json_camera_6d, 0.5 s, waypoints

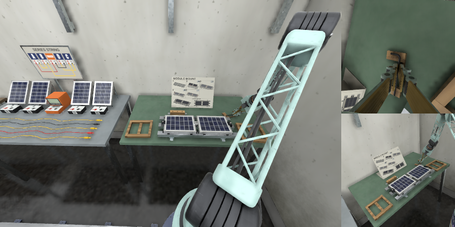R 605 1 1165, -12 38 92, 22 91 -35, 5. Base. Camera 1605, 0 -76 -64
{"arm": {"position": [0.605, 0.001, 1.165], "rotation": [0.968, -0.160, 0.192, 0.220, 0.910, -0.351], "gripper": 0.005}, "base": [0.000, 0.000, 0.000]}

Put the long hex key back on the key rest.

{"arm": {"position": [0.604, 0.001, 1.166], "rotation": [0.968, -0.164, 0.191, 0.223, 0.910, -0.350], "gripper": 0.020}, "base": [0.000, 0.000, 0.000]}
